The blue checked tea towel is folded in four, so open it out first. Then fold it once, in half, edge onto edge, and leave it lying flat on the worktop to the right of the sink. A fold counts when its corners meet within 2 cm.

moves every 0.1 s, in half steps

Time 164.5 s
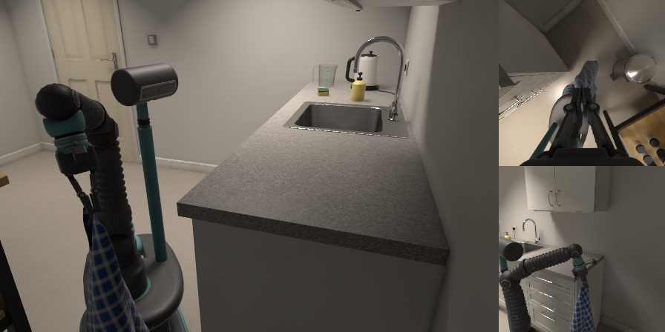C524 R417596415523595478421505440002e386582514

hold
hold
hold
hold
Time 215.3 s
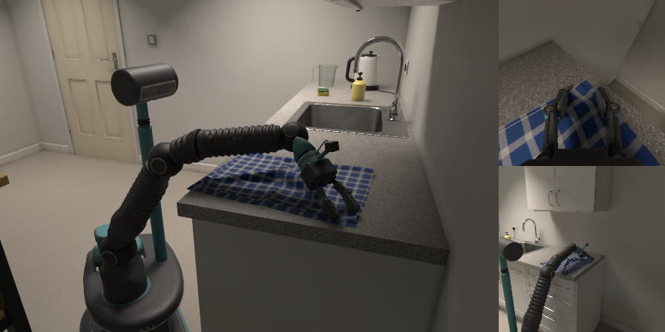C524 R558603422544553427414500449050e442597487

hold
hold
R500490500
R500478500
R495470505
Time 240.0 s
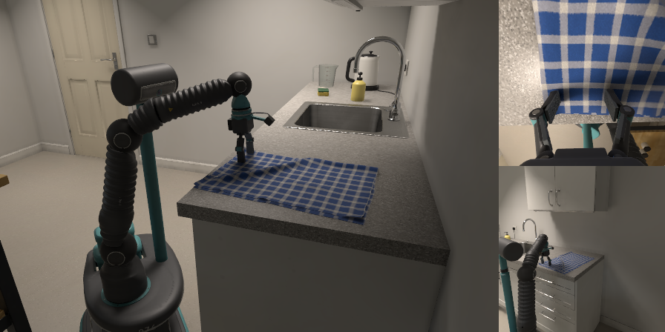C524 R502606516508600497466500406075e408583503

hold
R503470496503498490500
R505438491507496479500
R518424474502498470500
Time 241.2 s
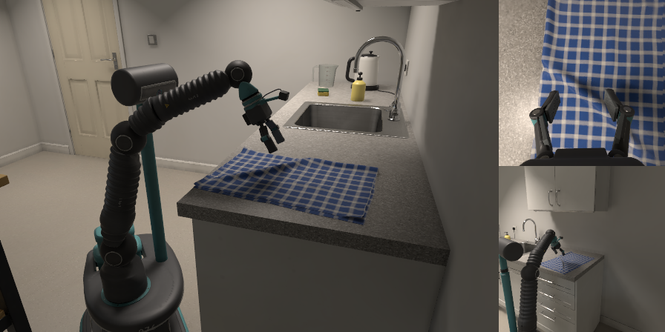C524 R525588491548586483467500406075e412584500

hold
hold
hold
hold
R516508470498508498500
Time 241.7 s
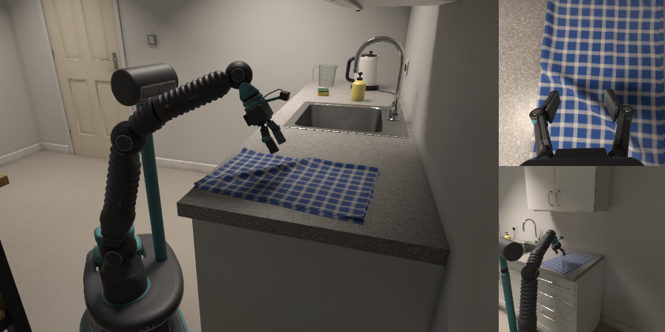C524 R525588491549585483466500406075e412584500

R535514440498514498500
R545522419498516498500
R549522412497518495500
R551522406495518493500
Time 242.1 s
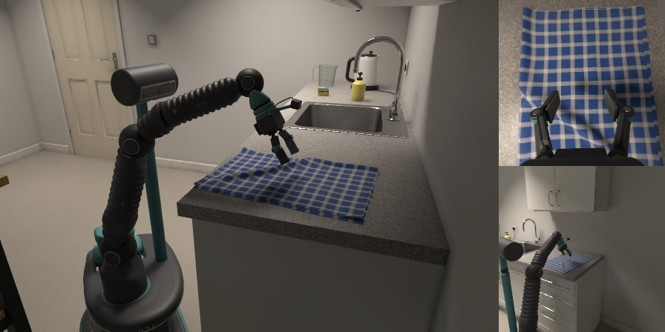C524 R533591478548584477458500409075e420586497

R551522406495518493500
R549522408495516491500
R548522414495514491500
R541518425495512491500
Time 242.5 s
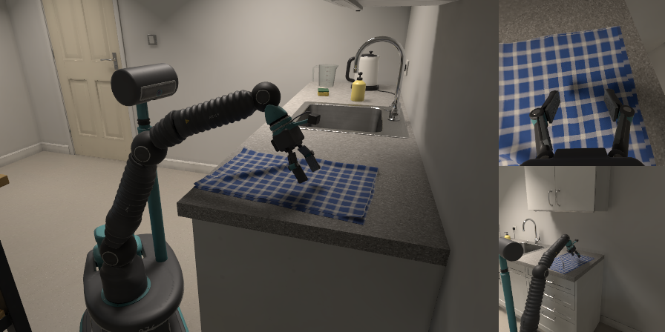C524 R545596455549581468446499416075e431590492

R533516438497510494500
R522522461500506498500
R512534484503502505500
R505532497
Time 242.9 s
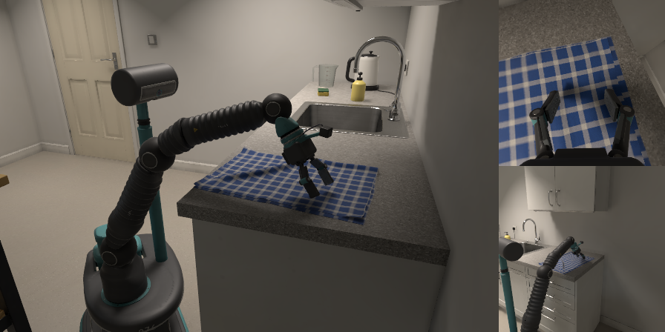C524 R550602446548580465442500419075e436593488

R500524500
R500512502
hold
hold
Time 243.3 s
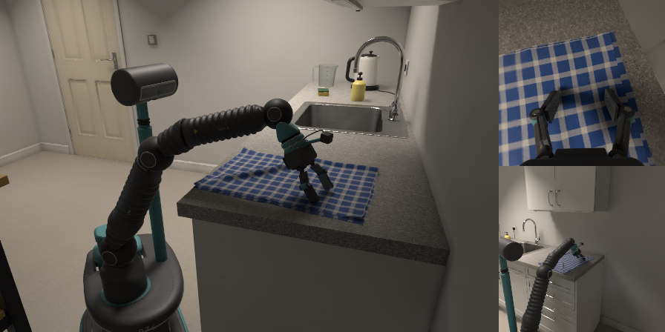C524 R550605446548580465442500419076e435593488

hold
R508504497
R517504494
R519504495500500500500
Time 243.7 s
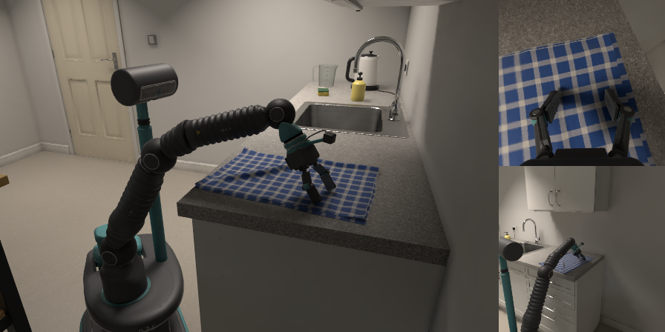C524 R552605446548581465442499419076e437594488

R517504496
R517504496500500498500
R517504494499500496500
R513504496
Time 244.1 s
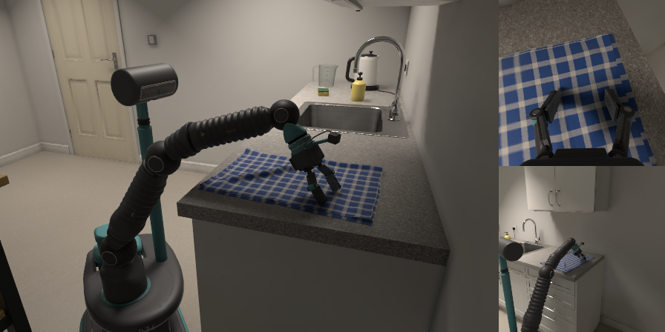C524 R555605445549579464442499419076e440596487

hold
hold
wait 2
R500472500499498494500
R498440500494498485500
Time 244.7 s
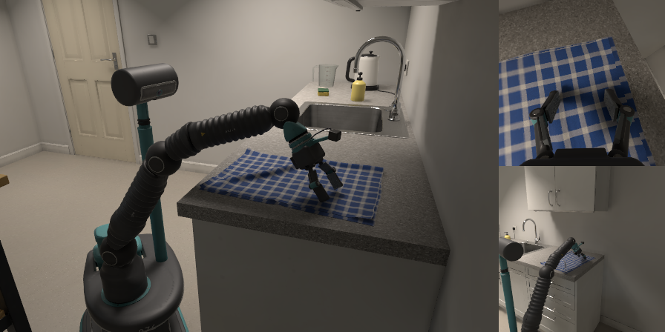C524 R556601445552577463442500418075e441596487

R488414502491498481500
R479408503490498483521
R465410505492500485500
R451414505494500487500
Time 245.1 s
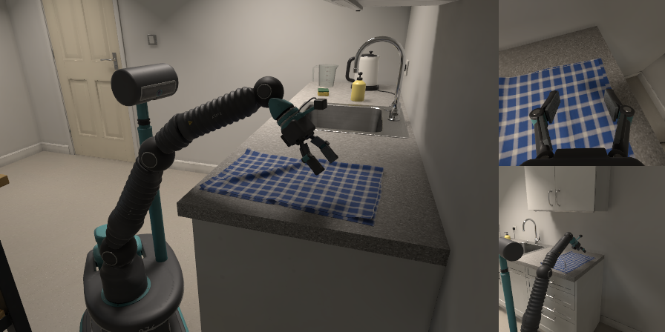C524 R550582446561568459443502418075e435593489

R436422507495502491500
R426432508497502495500
R420440509496502497500
R414446508498504500500
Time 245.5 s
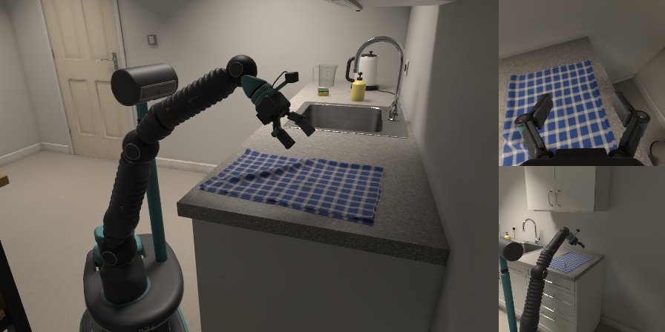C524 R534568447563564456442502419096e423588491

R412454510
R410460512500504502500
R406466511500504502500
R406474511499504504500
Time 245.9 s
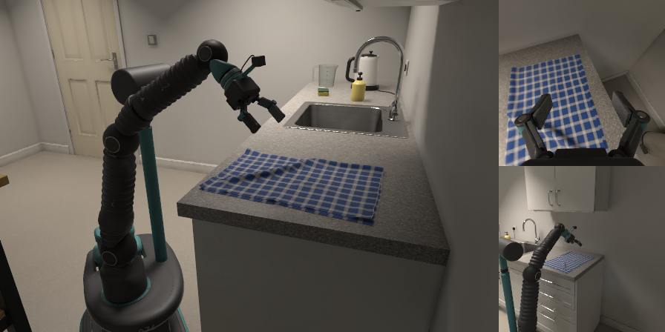C524 R514559450561565454440501420096e409583495

R410478510
R420484509500504502500
R430488507500504502500
R445492505
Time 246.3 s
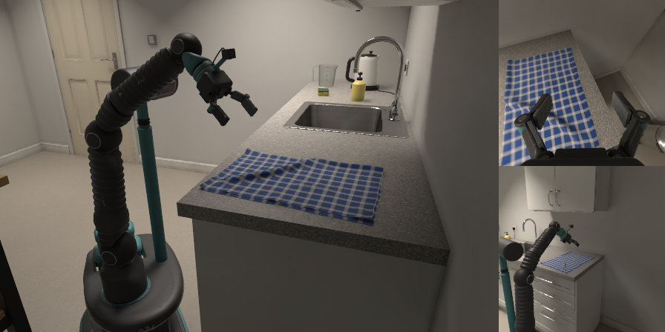C524 R498556452559565453438500422096e394582498

R469496504502502502500
R490498503
hold
hold
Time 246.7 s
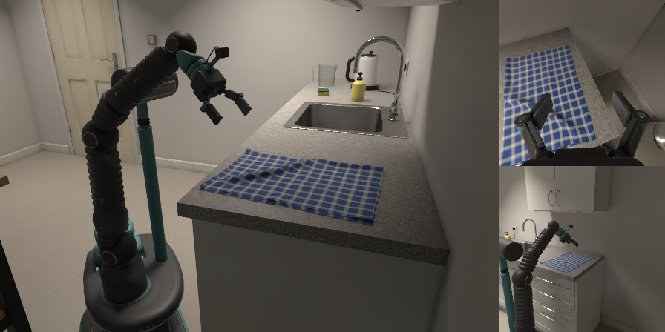C524 R495556452558566453437500422096e392581499

hold
hold
hold
hold
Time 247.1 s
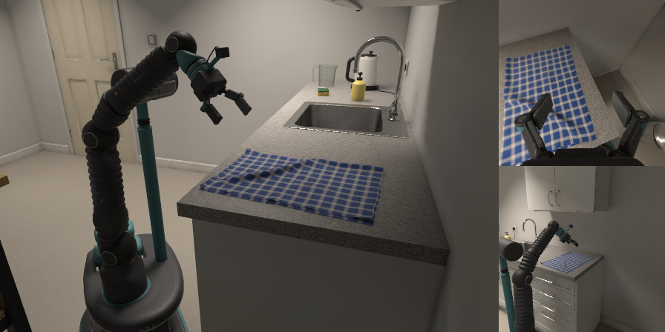C524 R495556452558566453437500422096e392581499

hold
hold
hold
hold
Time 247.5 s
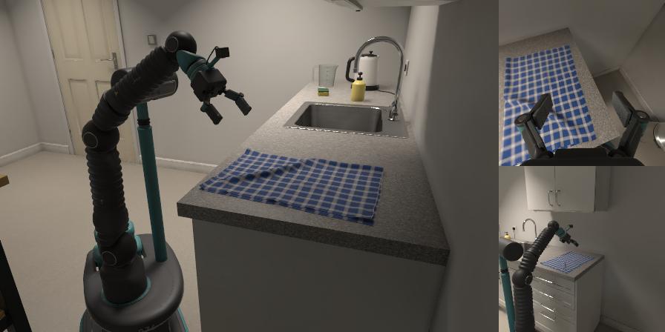C524 R495556452558566453437500422096e392581499

done
